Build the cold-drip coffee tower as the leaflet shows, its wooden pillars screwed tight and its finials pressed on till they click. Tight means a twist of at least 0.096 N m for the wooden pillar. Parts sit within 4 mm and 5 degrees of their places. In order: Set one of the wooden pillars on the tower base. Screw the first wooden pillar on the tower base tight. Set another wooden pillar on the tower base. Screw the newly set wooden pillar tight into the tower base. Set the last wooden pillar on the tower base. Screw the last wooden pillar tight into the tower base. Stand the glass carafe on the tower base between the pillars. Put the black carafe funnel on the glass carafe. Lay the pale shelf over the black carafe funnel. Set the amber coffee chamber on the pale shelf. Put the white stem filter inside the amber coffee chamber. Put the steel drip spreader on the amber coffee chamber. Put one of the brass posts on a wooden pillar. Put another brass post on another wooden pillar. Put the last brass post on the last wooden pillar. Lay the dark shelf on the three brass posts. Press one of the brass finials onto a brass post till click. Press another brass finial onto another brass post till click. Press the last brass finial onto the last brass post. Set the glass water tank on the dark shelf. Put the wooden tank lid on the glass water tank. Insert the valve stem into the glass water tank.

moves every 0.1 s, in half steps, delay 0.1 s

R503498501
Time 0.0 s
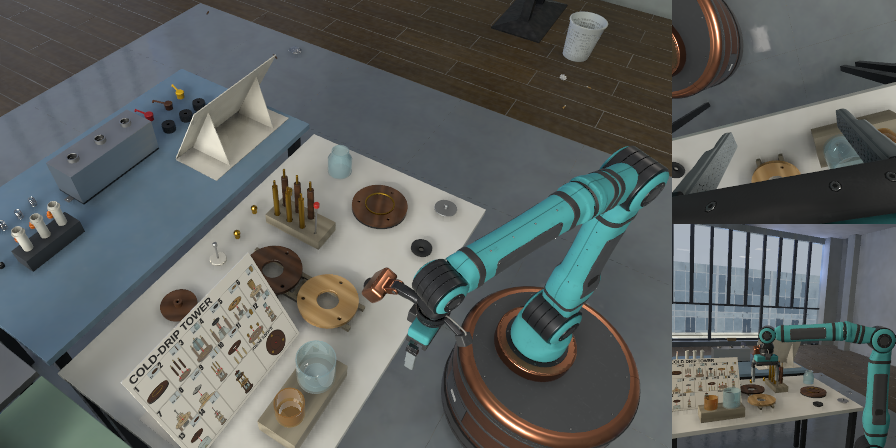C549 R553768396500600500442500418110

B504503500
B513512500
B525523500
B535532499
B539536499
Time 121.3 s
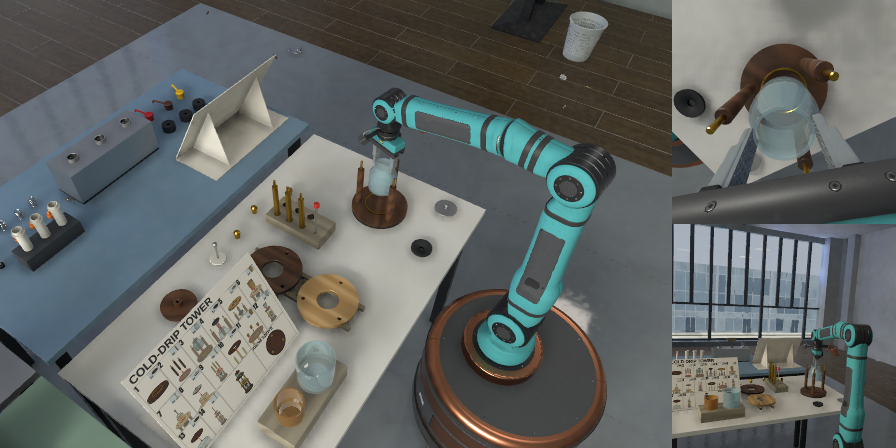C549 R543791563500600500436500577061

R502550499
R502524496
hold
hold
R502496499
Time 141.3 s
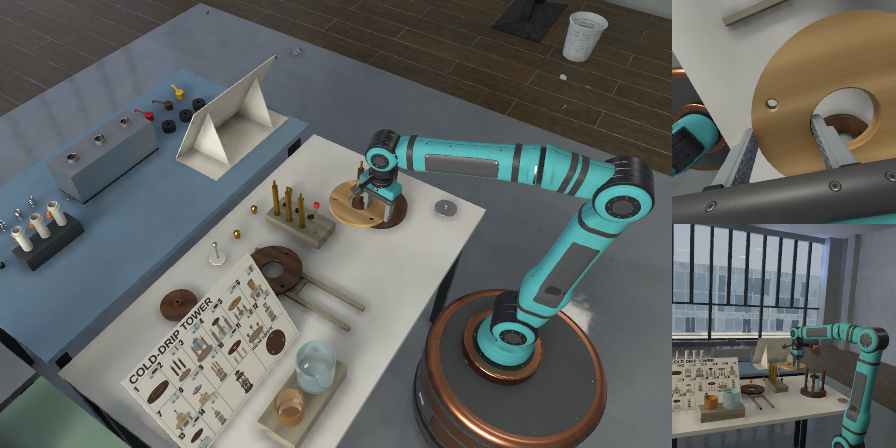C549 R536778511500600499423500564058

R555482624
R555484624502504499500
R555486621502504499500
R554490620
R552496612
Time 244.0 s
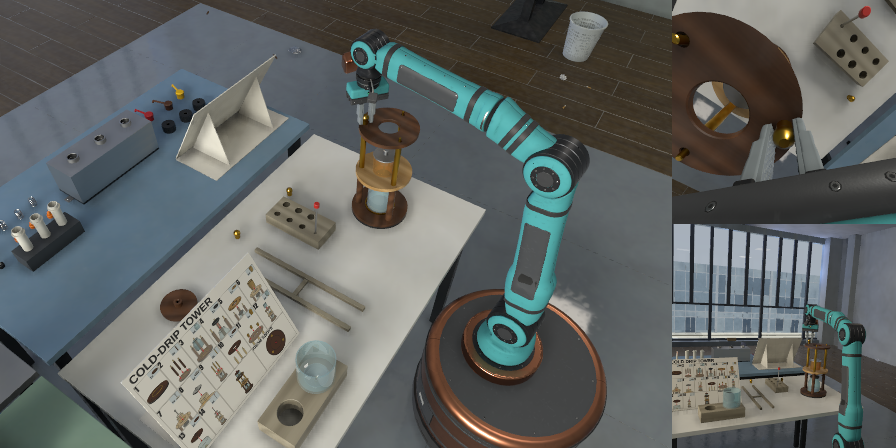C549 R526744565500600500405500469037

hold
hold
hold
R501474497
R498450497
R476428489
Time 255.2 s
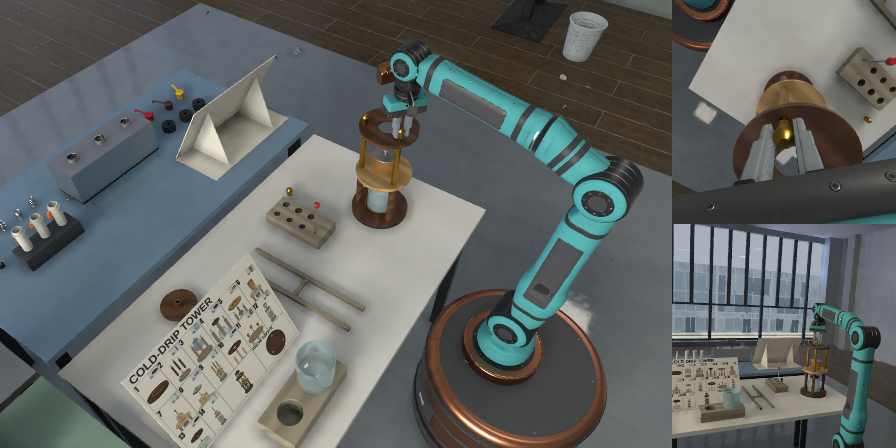C549 R550740546500600499405500469021

R502512499
R502512499
R502512499
R502510499
R502510499
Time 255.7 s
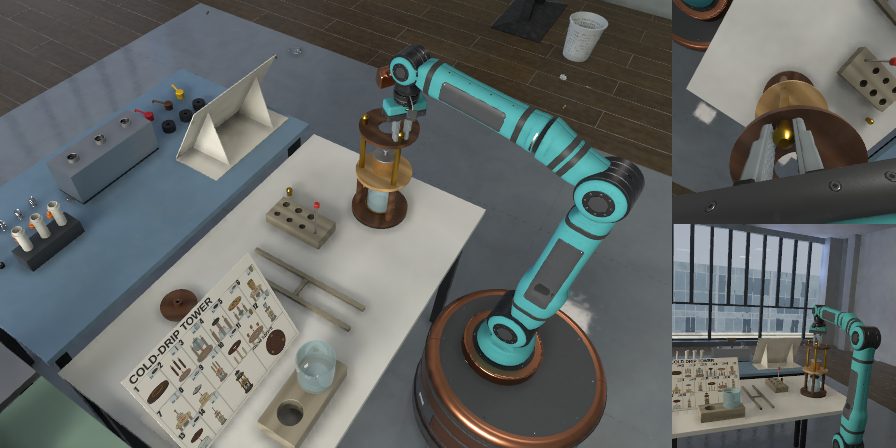C549 R550743546500600499405500469021

hold
R502498499
hold
hold
hold
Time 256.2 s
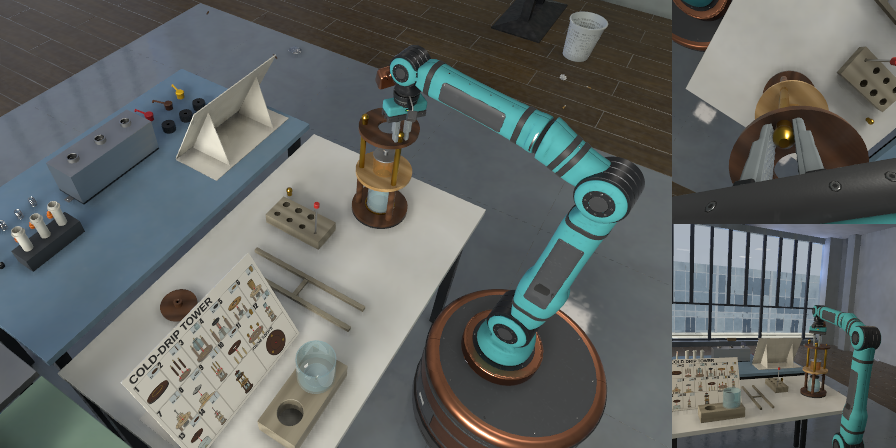C549 R550744546500600499405500469021

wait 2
R501504497
R501508497
R501510497
R502512499
R502514499
hold
R502508499500500500500
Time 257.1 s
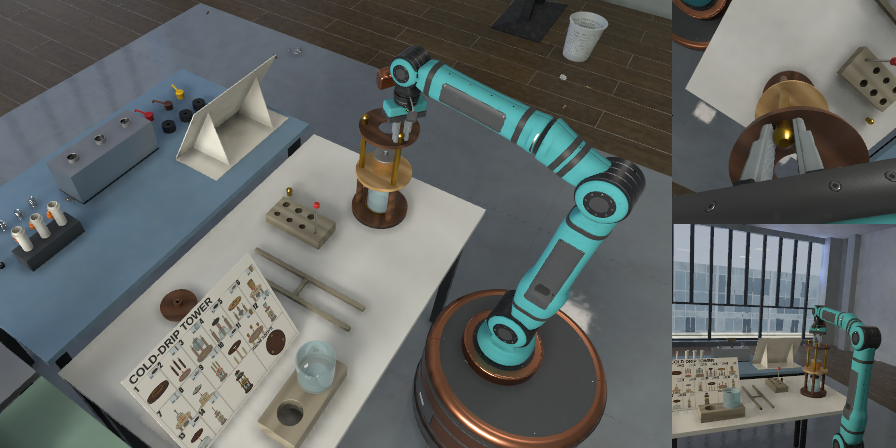C549 R550744546500600500405500469021

R502502499
R502498499
R501494497
R501492497
hold
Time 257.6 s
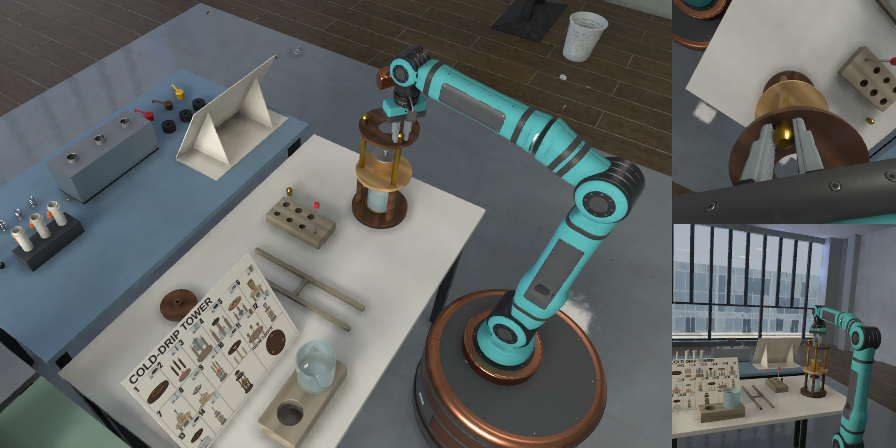C549 R550744546500600500405500469021

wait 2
R502498499
R502502499500500500516
hold
R502502499
R502500499
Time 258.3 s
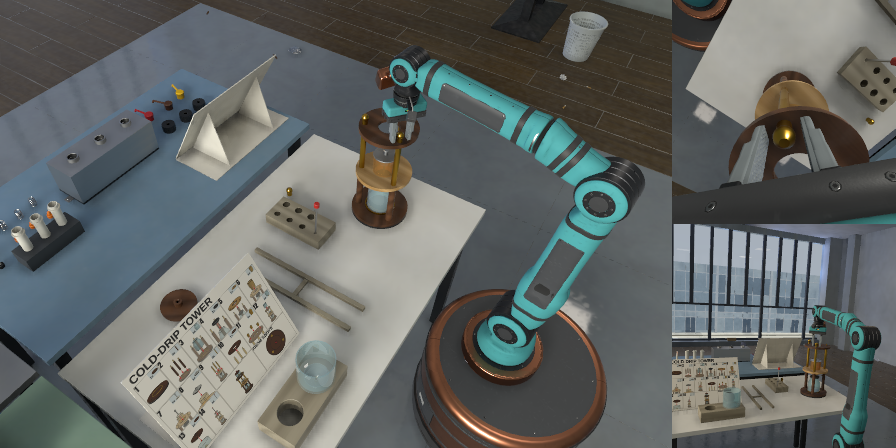C549 R550744546500600500405500469037

hold
hold
R502472499
R497446499
R477418508503500501500
R450414518506502501503
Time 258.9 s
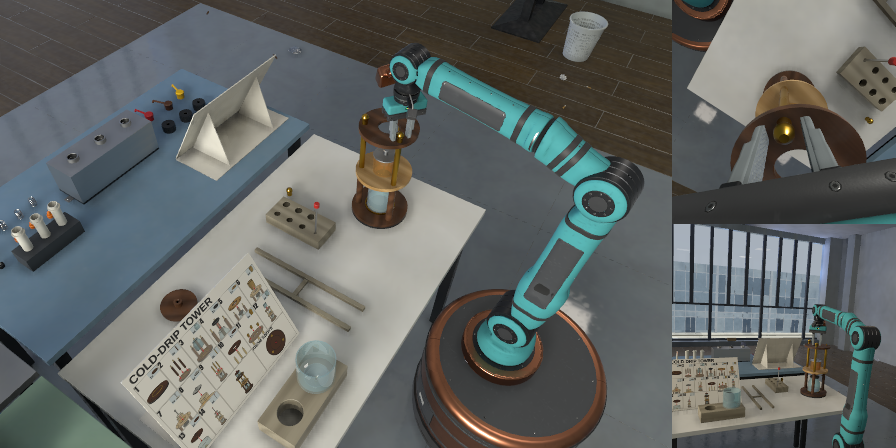C549 R549739546500600500405500469037

R415434531508504502500
R390466541511506502500
R379496545512506504500
R375512546513506506500
R375522546513508506500
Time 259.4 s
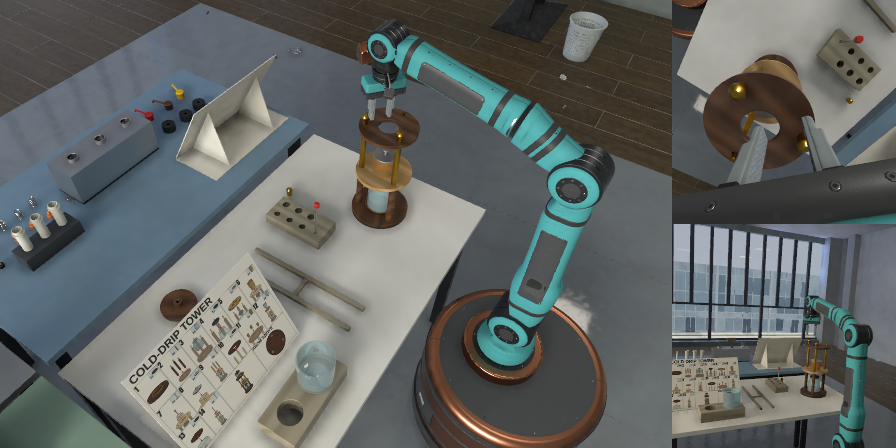C549 R529729554498600507404500472040

R376530545515508505500
R378536546515508505500
R379542545515506505500
R384548545515506505500
R387558543515506505500
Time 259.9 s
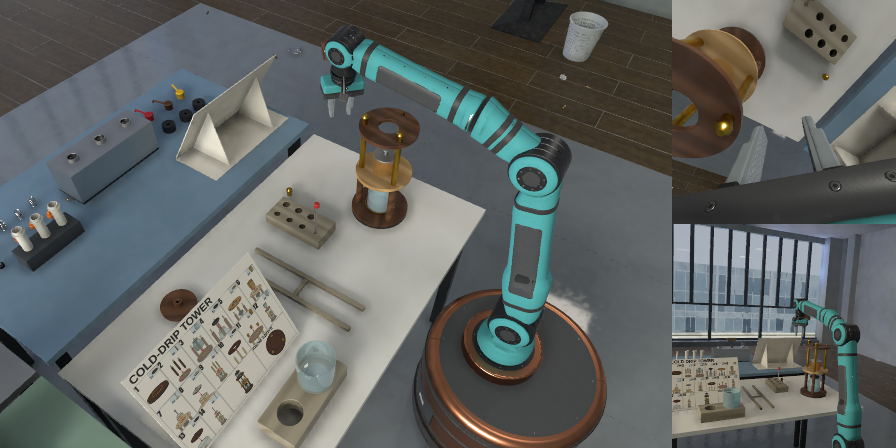C549 R502736564496598518403500478040

R395568540515508505500
R401576538515508505500
R410588535515508505500
R420598531515506505500
R432608528514506503500
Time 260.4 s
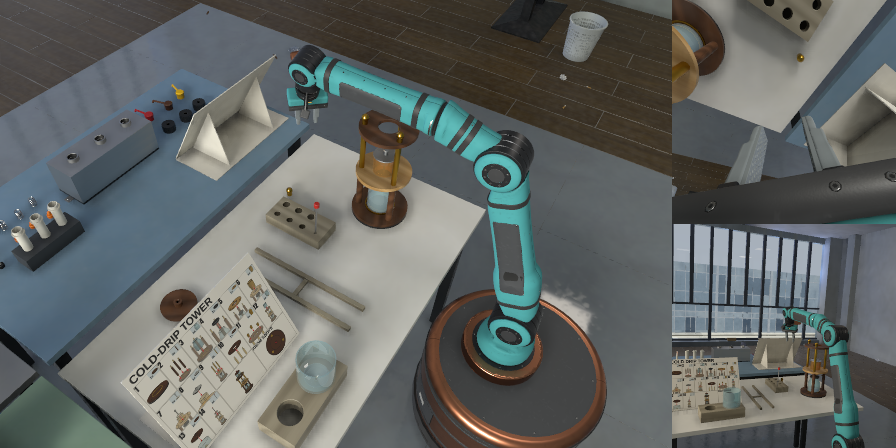C549 R479753573495596529401500483040

R443612523516506502500
R455620520516508502500
R465624516516508502500
R477628513514506503500
R484628508514506503500
